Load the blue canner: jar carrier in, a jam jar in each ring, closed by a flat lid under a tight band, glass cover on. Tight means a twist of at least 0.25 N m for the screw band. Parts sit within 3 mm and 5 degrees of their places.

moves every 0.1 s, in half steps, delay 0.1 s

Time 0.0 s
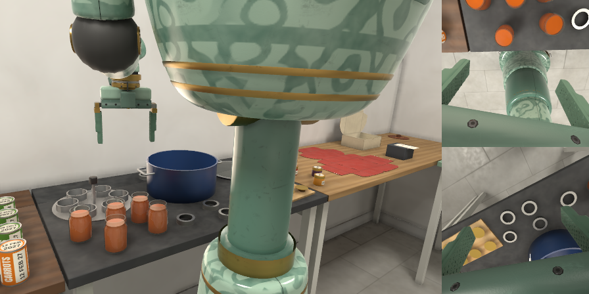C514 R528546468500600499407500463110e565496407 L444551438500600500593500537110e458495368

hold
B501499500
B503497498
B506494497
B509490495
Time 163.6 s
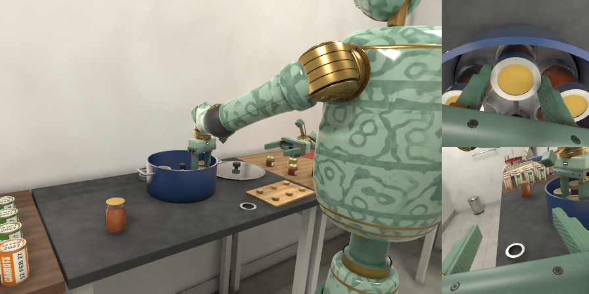C514 R552574531416507446445501584090e664567531 L486601534500600501439501421057e501538463

hold
L500500500
L500500500
L500488500
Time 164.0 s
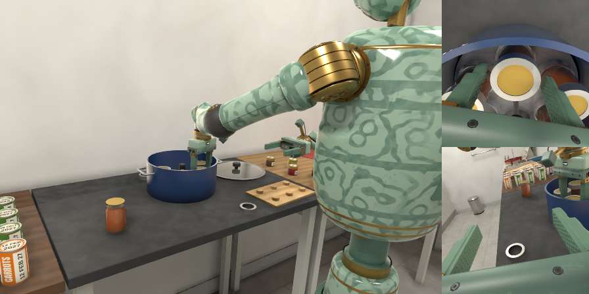C514 R552574531416507446445501584090e664567531 L486601534500600501439501421070e501538463

L501468498
L503442497500496500500
L509418493500488500500
L525414482500472500500
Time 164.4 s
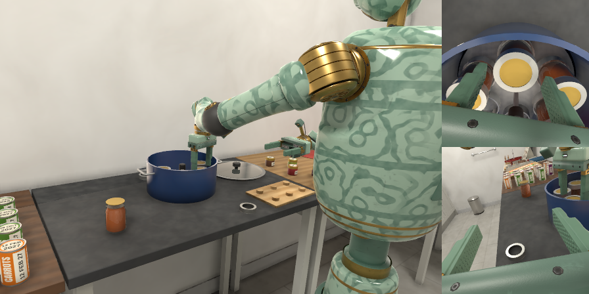C514 R552574531416507446445501584090e664567531 L487592534500600501441501419070e498535461

L541430469498448499500
L562466454499430497500
L582498441499418497500
L594528432498408499500
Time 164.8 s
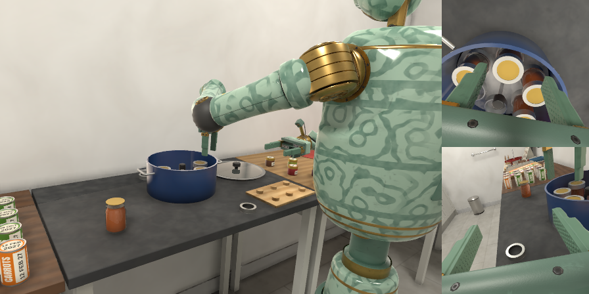C514 R552574531416507446445501584090e664567531 L497580526499600502479502402070e491534452

L597548431497402497500
L594562432498402495500
L591572435499404497500
L579584444499408497500
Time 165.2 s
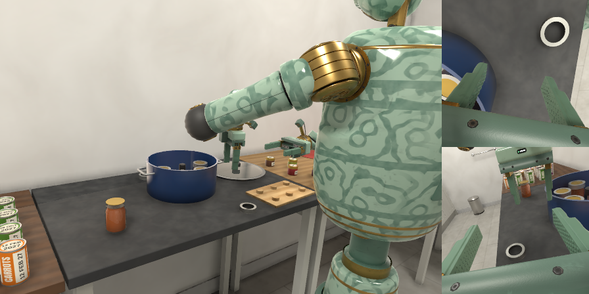C514 R552574531416507446445501584090e664567531 L517591512499600501549501413070e490540444

L564592455499416497500
L543584468499432497500
L524566484501450498500
L509544495500470500500
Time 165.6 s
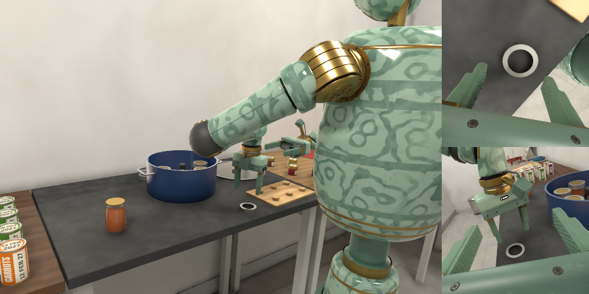C514 R552574531416507446445501584090e664567531 L529609503500600500589500454070e495549440

L501528498
L500514500
hold
L501500498
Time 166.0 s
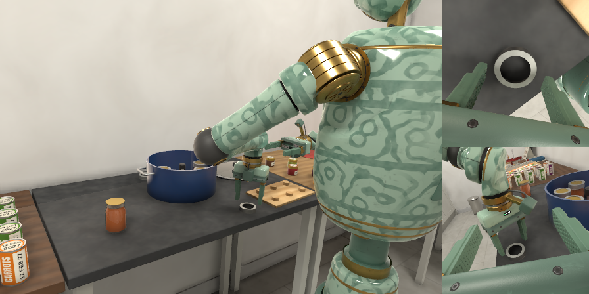C514 R552574531416507446445501584090e664567531 L530614503500600500592500462070e496551440

hold
L500500500
L500510500
L500530500
L500538500
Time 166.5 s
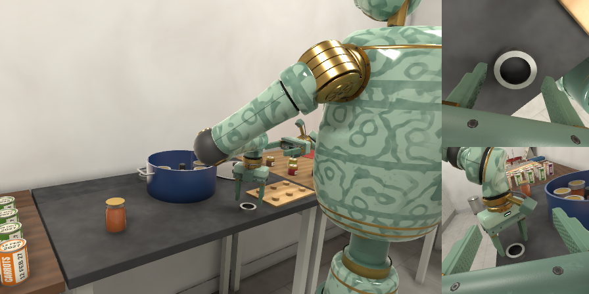C514 R552574531416507446445501584090e664567531 L529616503500600500592500462070e497552440

L500528500
L501514498
hold
L500500500
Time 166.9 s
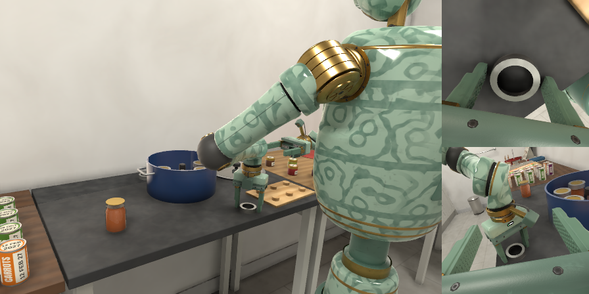C514 R552574531416507446445501584090e664567531 L530622503500600500592500462070e499554439

hold
hold
L500498500501500498460
L500498500501500498460
L501500498500500500460
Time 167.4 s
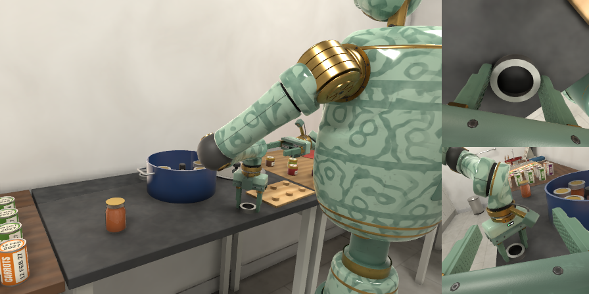C514 R552574531416507446445501584090e664567531 L530622503501600500592499462057e498554439

L501500498500500500490
L500488500500496500490
L498468499500488500490
L483446493500468500500
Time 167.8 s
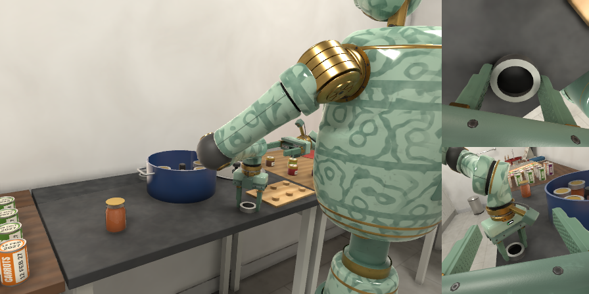C514 R552574531416507446445501584090e664567531 L529619503500600500594500466057e497553439

L456430480500440500500
L427430466500422500500
L404440455498416499500
L388448451498414499500e458454429
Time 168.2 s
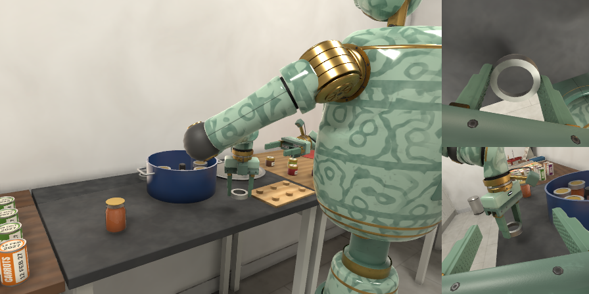C514 R552574531416507446445501584090e664567531 L515604497500600500598500518057e488543430

L383456448500414500500
L383464448500416500500
L381468448500416500500
L379470447499416502500
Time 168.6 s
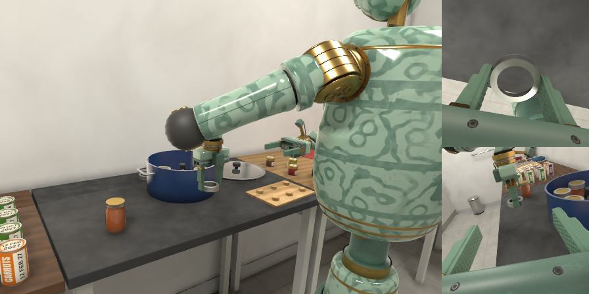C514 R552574531416507446445501584090e664567531 L489596485501600501567499574057e481533414

L381470448499416502500
L383470448500416500500
L383470448500416500500
L381474448500418500500
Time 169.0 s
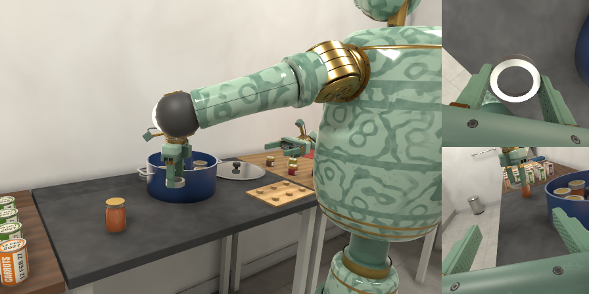C514 R552574531416507446445501584090e664567531 L463590474500600500509500600057e479525404

L381478448500418500500
L381484448499416502500
L388496451499416502500
L413512460499422502500
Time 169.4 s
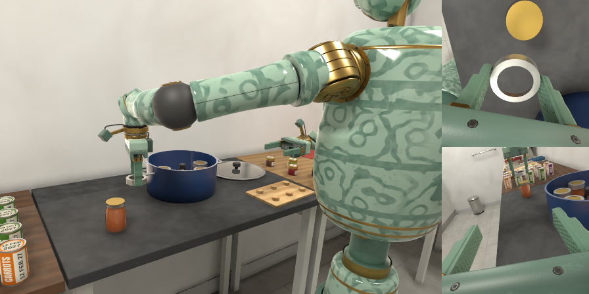C514 R552574531416507446445501584090e664567531 L437587463501600500448500585057e478522404

L447528476499432502500
L476534490499452502500
L494528498499478502500
L502516501
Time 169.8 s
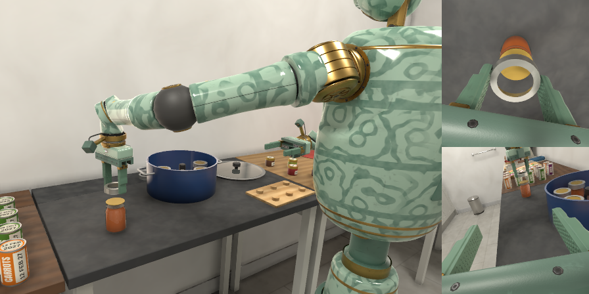C514 R552574531416507446445501584090e664567531 L429593459500600500420500560057e478524408

L502506501
hold
hold
L503522499
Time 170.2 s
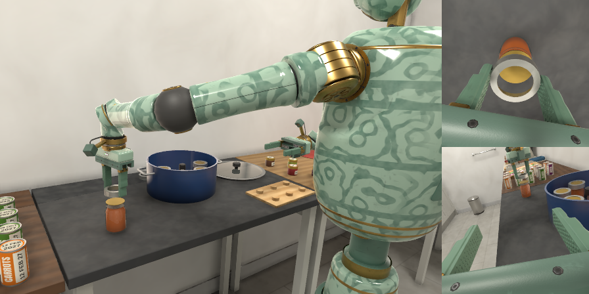C514 R552574531416507446445501584090e664567531 L429593459500600500420500560057e478524408

L501542498501502498500
L500538500
L499524502
hold
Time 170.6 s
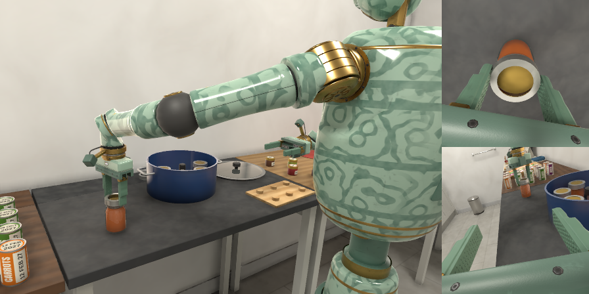C514 R552574531416507446445501584090e664567531 L429601459501600500421501561057e479528411

hold
hold
L501504498500528500500
L501506498500558500500
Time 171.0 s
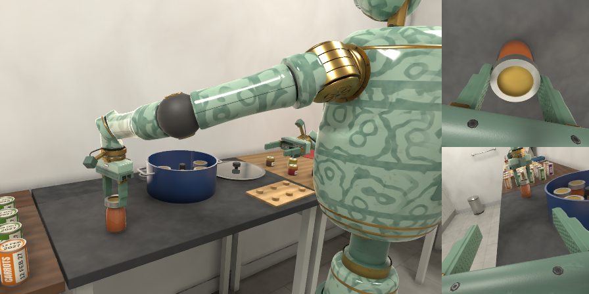C514 R552574531416507446445501584090e664567531 L429601459501600501426500567057e479528410

L503506499500584500500
L500506500500602500500
L501506498498610499500
L501506498500612500500
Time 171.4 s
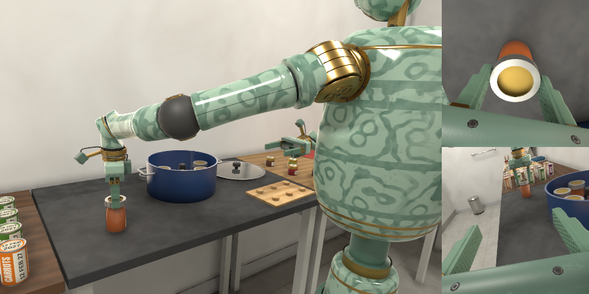C514 R552574531416507446445501584090e664567531 L429601459501600500488500599057e480529411

L501506498500612500500
L501506498498612499500
L501508498498612499500
L501508498500612500500
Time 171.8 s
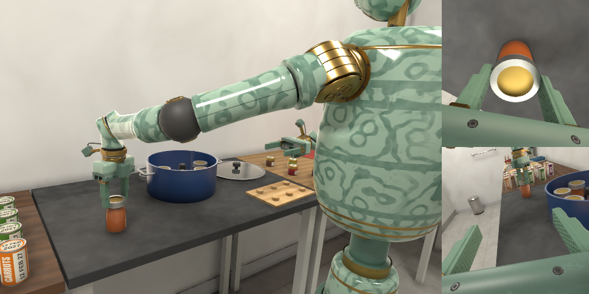C514 R552574531416507446445501584090e664567531 L429602459501600499566500575057e480530411

L501508498500612500500
L499508497499612502500
L499508497499612502500
L499508497497612501500e500498500
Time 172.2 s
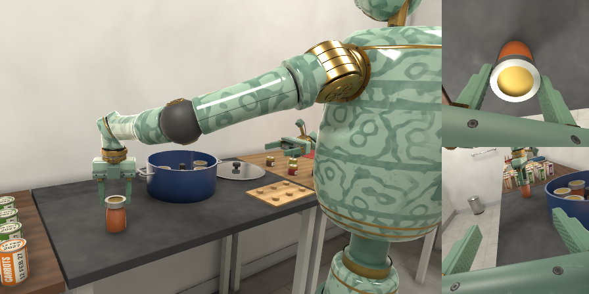C514 R553574531416507446445501584090e664567531 L429602459500600500600500501057e481531411

L499508497497612501500
L499508497499612502500
L499508497500614500500
L499508497500612500500
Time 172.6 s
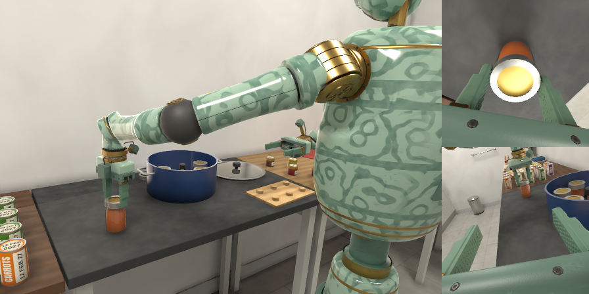C514 R553574531416507446445501584090e664567531 L429602459500600500568500426057e481531411

L498508499499612502500
L498508499499610502500
L498508499500604500500
L500508500500588500500
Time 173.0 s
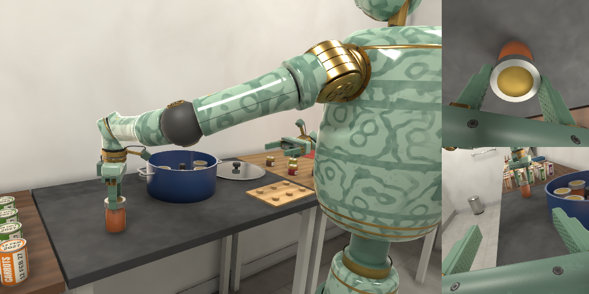C514 R553574531416507446445501584090e664567531 L429602459499600500493500400057e481532411

L500508500500554500500
hold
hold
hold
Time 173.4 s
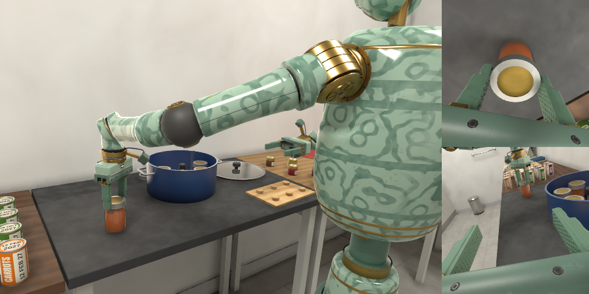C514 R553574531416507446445501584090e664567531 L429602459499600500470500405057e481532410

L502484501500490500500
L507460505500474500500
L529434518500440500500
L557422534500408500500
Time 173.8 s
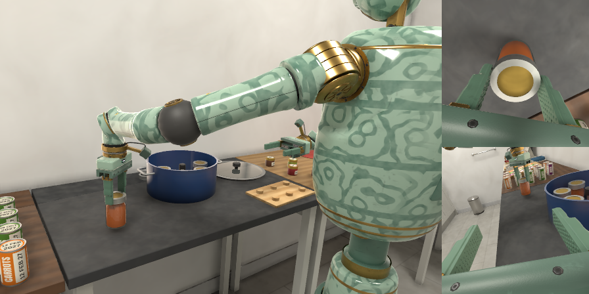C514 R552574531416507446445501584090e664567531 L432595461499600500494500400057e480529407

L580424548500396500500
R498500499 L596438556501396498500
R481500492 L603450561501396498500
R462498482499498502500 L606456564501396498500
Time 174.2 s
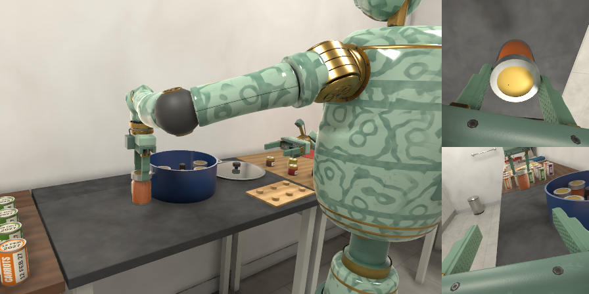C514 R551574530417507445445501584090e663567531 L451582472499600499566500425057e479524406

R431498468498496504500 L609460566501394498500
R400498455498494506500 L613464567501392498500
R383498444496494505500 L613466567501392498500
R378498438496496505500 L614464570501392498500
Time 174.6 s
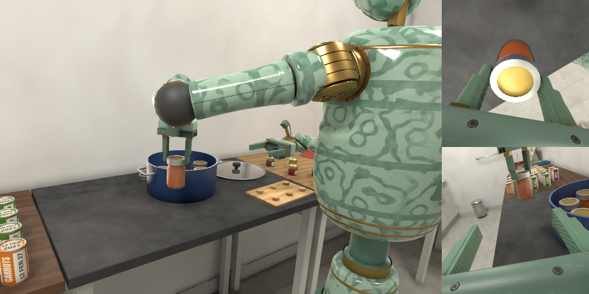C514 R530574521419503442442501581090e643569529 L475574487500600499600500496057e477521415

R383498431498498504500 L615464568501392498500
R387498426 L612464565501392498500
R409498437 L590470554501402498500
R433500451 L566476540500414500500
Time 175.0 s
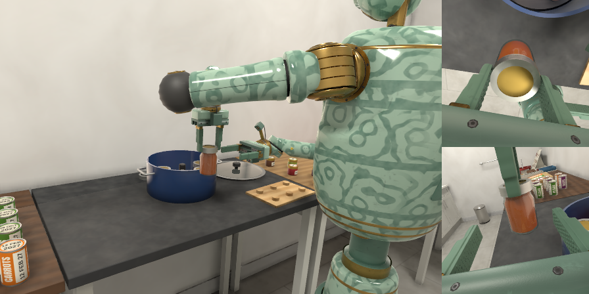C514 R507574506420500440440500580090e621567521 L497568500501600499573500568057e477516431

R459500468 L542484524500444500500
R477500482 L524490514503478499500
R490500492500500500500 L512494507
L506494502500500500500
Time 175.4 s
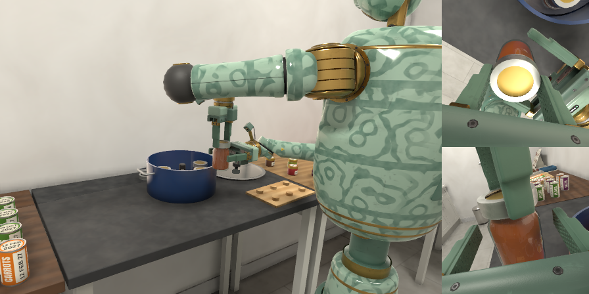C514 R500574501420500440440500580090e614566518 L504566504502600500554499584057e478513436

hold
hold
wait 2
R500500500
R500502500
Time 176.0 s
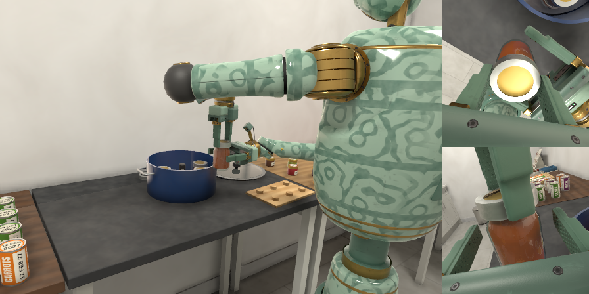C514 R500574502420501440440500580090e614566518 L504566504501600499554500584057e478513436

hold
hold
R501498498500500500460
R501498498500500500460
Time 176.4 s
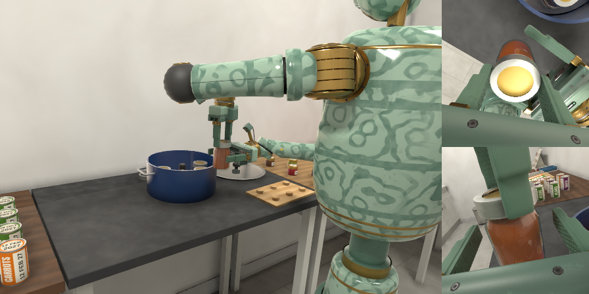C514 R500574502420501440440500580088e614566518 L504566504501600499554500584057e478513436

R502498501500500500460
R502498501500500500490
R502500501500500500490 L501498498500502500500
R500500500500500500490 L501498498500522500500
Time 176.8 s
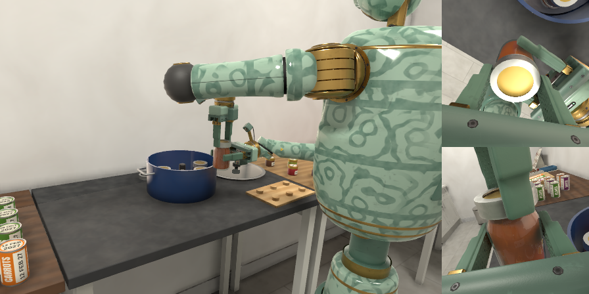C514 R500574502420501440440501580057e614566518 L504565504501600499554500584057e478513436

L501498498500546500500
R503498499 L501498498500572500500
L503498499500592500500
L501498498500600500500
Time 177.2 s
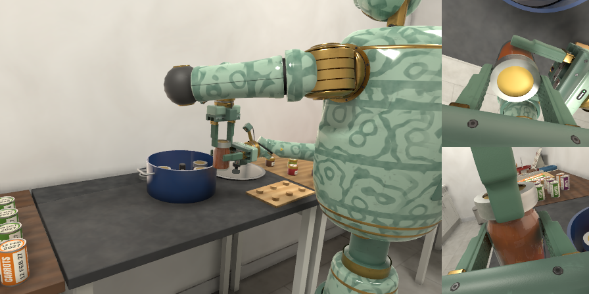C514 R500574502420501440440501580057e614566518 L504566504501600499583499555057e478515437

L501500498500602500500
L500498500499602502500e507528503
L500498500499604502500
L501500498500602500500
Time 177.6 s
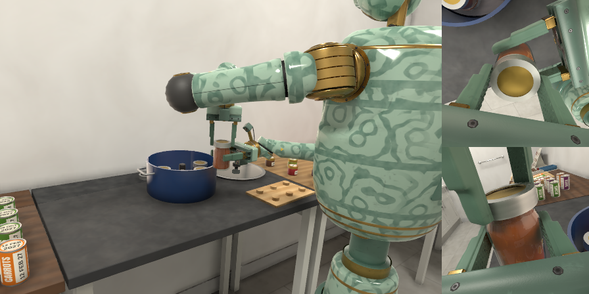C514 R500574502420501440440501580057e614565518 L504566504500600499598500481057e480521437

L501500498500602500500
L500498500500602500500e509530504
L500498500499602502500
L500498500499602502500
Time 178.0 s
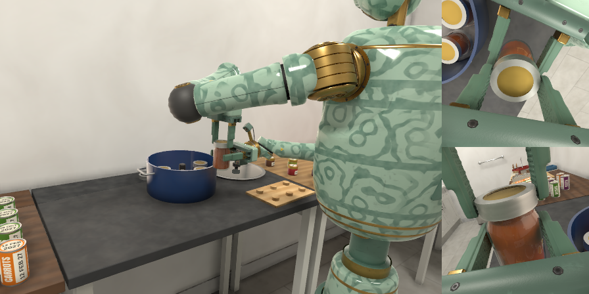C514 R500574502420501440440501580057e614566518 L504566504500600499557500418057e482527437

L501498498500604500500
L501500498500604500500e512530503
L501498498499602502500e510522502
L500498500499602502500
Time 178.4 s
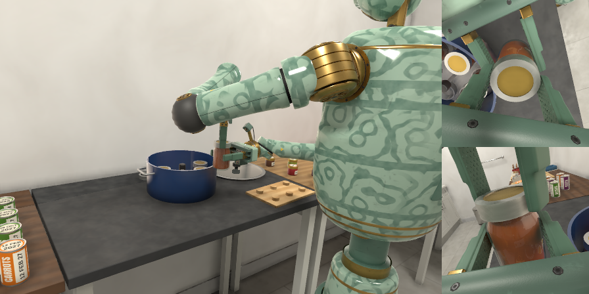C514 R500574501420501440440501580057e614566518 L504566504499600501482500402057e484532438

L500498500499602502500e502504501
L501500498500602500500e496494498
L501498498499602502500e496494498
L500498500499596502500e499496502
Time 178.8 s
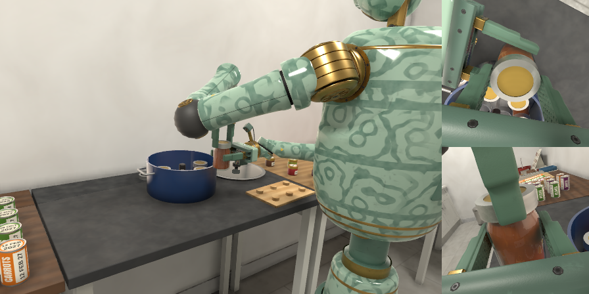C514 R500574502420501440440501580057e614566518 L504566504500600501418501442057e484533437

L500498500499586502500
L501498498500556500500e500500500
L503498497498524499500
hold
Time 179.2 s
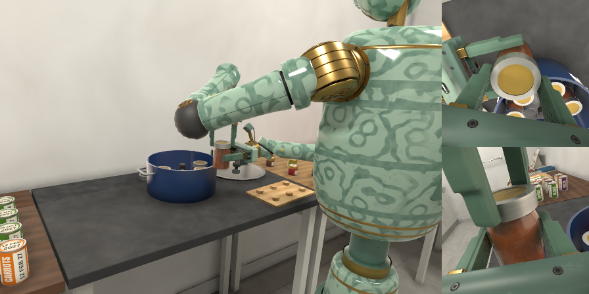C514 R500575502419501442442500581057e615566518 L504566504501600501401501488058e484533437

hold
R503498499500496500533 L501498498
hold
hold
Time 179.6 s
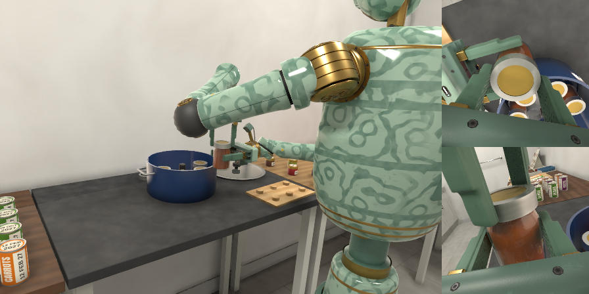C514 R500574502419501441441500581074e615566518 L504566504500600501401500489058e484533437

hold
R502500501
R516500509
R532498522
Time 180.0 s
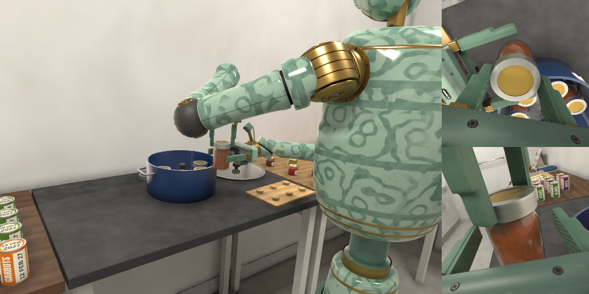C514 R501574502420501440440500580090e616566519 L504566504500600501400500490058e484533437

R555498540
R575498554
R573498549500500500500
R557498536
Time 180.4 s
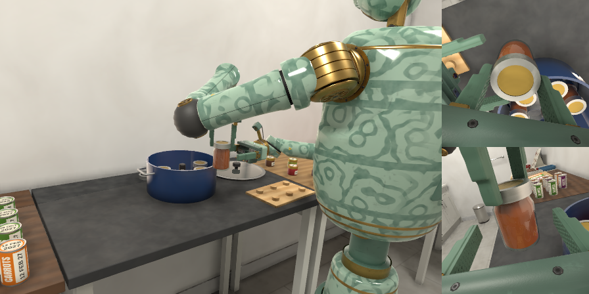C514 R514574511420501441441501580090e629569525 L504566504500600501400501490058e484533437

R537498521500500500500
R521500511
R511498505
hold
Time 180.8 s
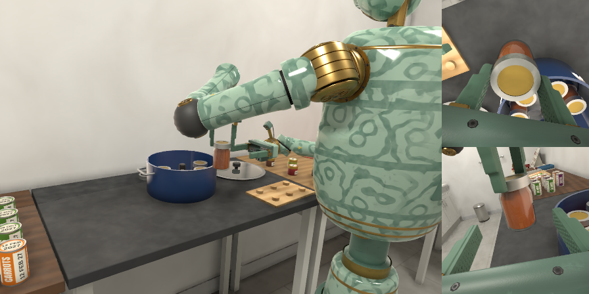C514 R521574516419501441441501581090e634569526 L504566504500600501400500490058e484533437

hold
hold
B501500498
R500500500 B503502491
B505504479
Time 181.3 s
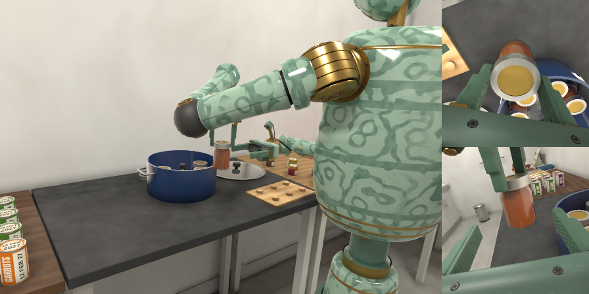C514 R521574516419501441441501581090e634569526 L504566504500600501400500491058e483533439

B509507466
B512509455
B515510446
B518511438
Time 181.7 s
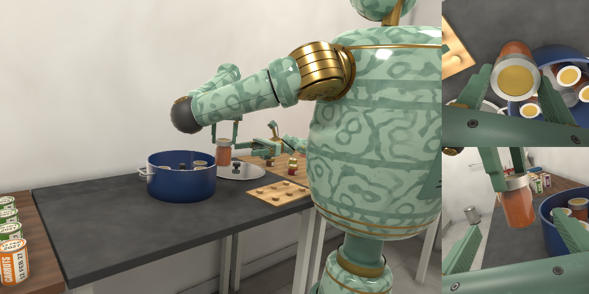C514 R524574527413501451451501587090e639569524 L506566517500600501400500502058e478533457

B519513431
B520514427
B521514425
B522513424
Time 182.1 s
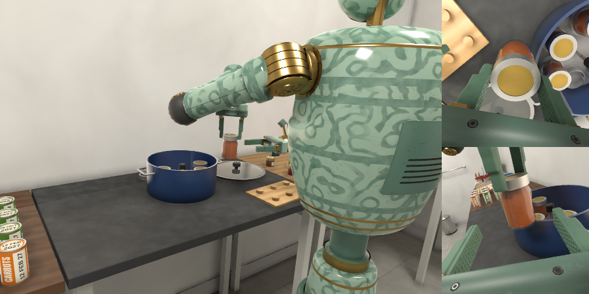C514 R534574547405501470470501595090e645569519 L514566541501600500403500523058e474533489

B521513426
B519513431
B517512437
B515510445
